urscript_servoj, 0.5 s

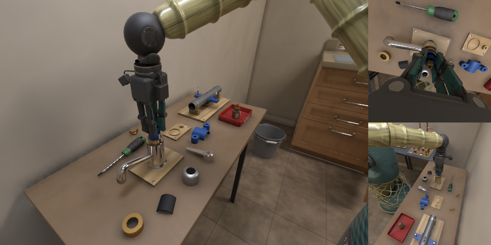R joints 138 22 53 106 -50 -69 62, 666 -2 932, 1 0 -100, -2 -100 0, 22. Torso joints 417. Camera 351 297 1199, 49 -70 -52, -82 -58 0
servoj([2.4020, 0.3785, 0.9289, 1.8430, -0.8676, -1.1979, 1.0893])
rq_move(206)
set_torso([0.417])

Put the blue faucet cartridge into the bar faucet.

servoj([2.3942, 0.3735, 0.9168, 1.8508, -0.8764, -1.1787, 1.0938])
rq_move(253)
